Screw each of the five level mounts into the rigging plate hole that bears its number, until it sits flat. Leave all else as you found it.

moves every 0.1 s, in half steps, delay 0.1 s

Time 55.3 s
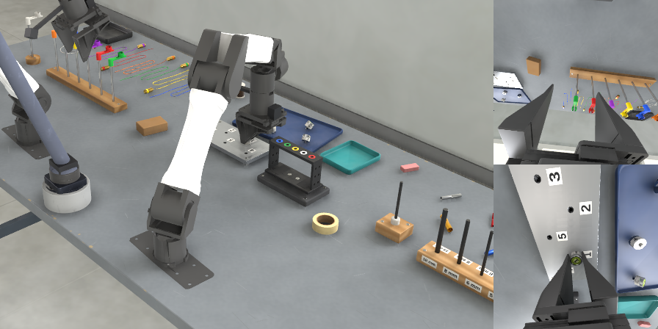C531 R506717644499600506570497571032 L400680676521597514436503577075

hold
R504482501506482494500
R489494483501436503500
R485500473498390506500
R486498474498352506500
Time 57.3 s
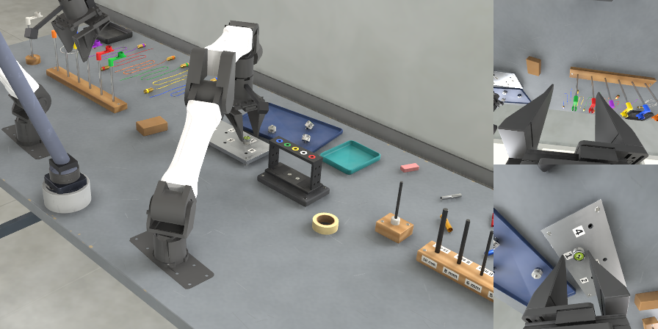C531 R505717643496600502417498444040 L400680676521597514436503577075

R518458546524304478500
R517466533518330481500
R514478512513376484500
R512484501508422488500
hold
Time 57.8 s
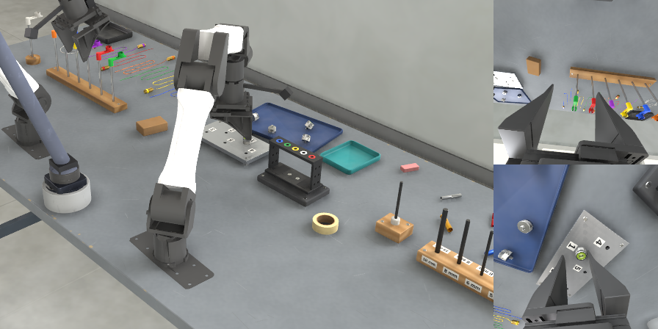C531 R506716644497600505501505400040 L400680676521597514436503577075

R514478504
hold
hold
R517468507510496492474
R516470506
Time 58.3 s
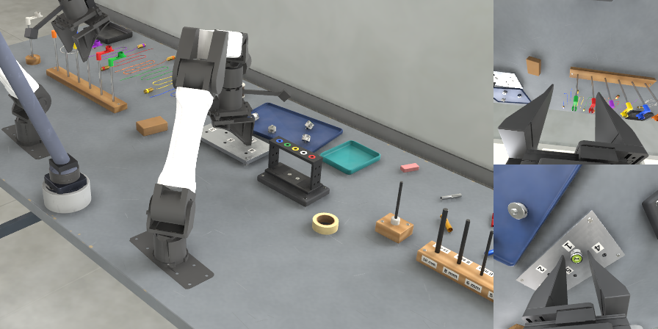C531 R506717643497600504519504402040 L400680676521597514436503577075

hold
hold
R506482499504524498500
R488502482491566506492
R477512473483610511500
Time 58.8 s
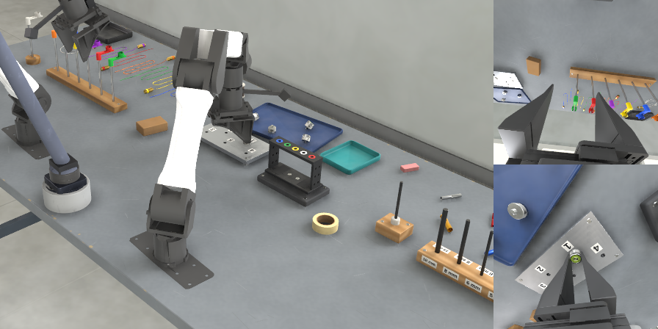C531 R506717643497600503519504402019 L400680676521597514436503577075

R475512473481646511500
R479510474481668511504
R483508474480678508500
R485508483482684509500
R483508496488686511500
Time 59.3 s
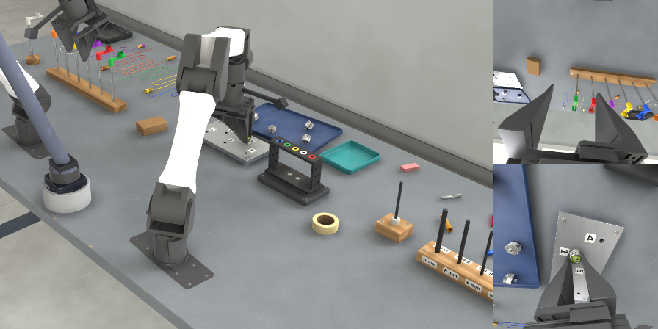C531 R505718643495600503451500413019 L400680676521597514436503577075

R486510507494688513500
R489514517500688514500
R493516514498688513500
R500516507493690510500
R503504509492690509500
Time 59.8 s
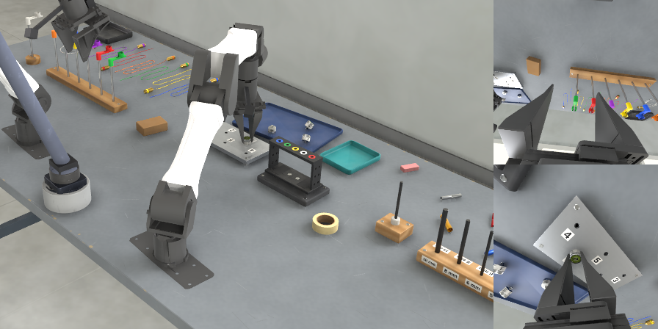C531 R505717644496600508400497495019 L400680676521597514436503577075

R508486517497690508500
R514476526503690509500
R522470539513692506500
R529466543517692504500
R532462546519694501500
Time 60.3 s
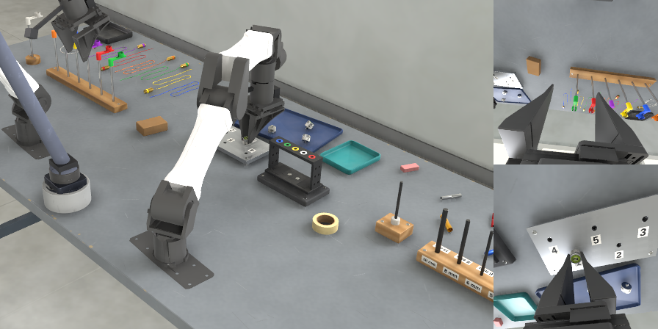C531 R506718643497600504445495584019 L400680676521597514436503577075

R534460539519670496500
R528460526517628492500
R522462517516586491518
R519464515514552493500
R517468514
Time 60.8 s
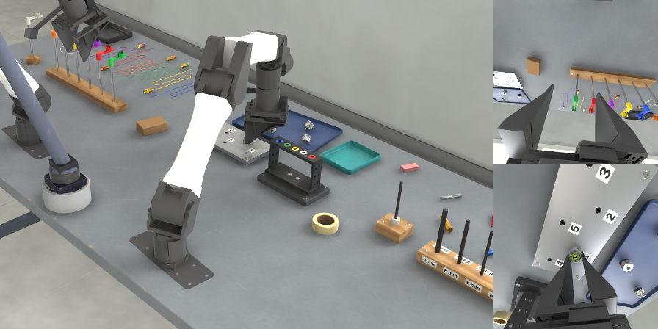C531 R506718643499600504526497597030 L400680676521597514436503577075

hold
hold
hold
hold
hold
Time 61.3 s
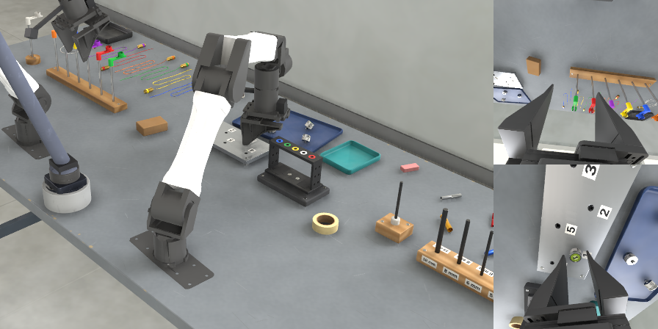C531 R507717644500600506536494593037 L400680676521597514436503577075

R514468504509504494500
R513454506513502492500
R509428508518496491500
R506402513529486488500
R508378527543462486500
R513374542554434481500
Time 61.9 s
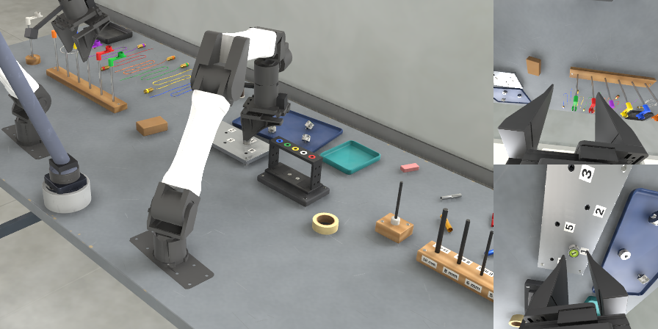C531 R507711644502599511534489593037 L400680676521597514436503577075

R521418555557404480500
R534470561554378476500
R545494566557362466500
R550512565558354457500
R548534558556352448500
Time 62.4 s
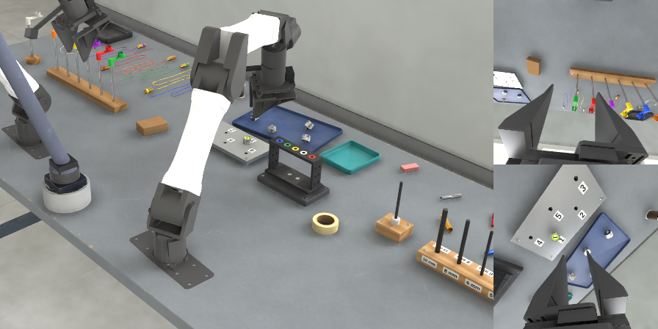C531 R511700651500592538481462591037 L400680676521597514436503577075

R544536553557352440500
R544496556568354423500
R547458560578358408500
R547448560581364400500
R548434561583372397500
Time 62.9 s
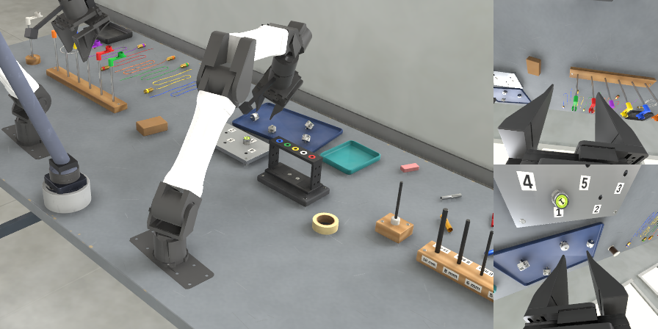C531 R517705658489579560414462534037 L400680676521597514436503577075

R547428560581390405500
R539448550568410420500
R523510527541438450500
R509570508516462477500
R500580500502478494500
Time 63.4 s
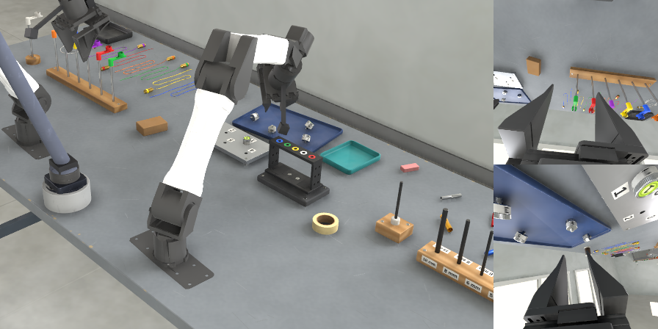C531 R522704664481564575403499475037 L400680676521597514436503577075

R500574500497488501500
hold
R503548499
hold
hold
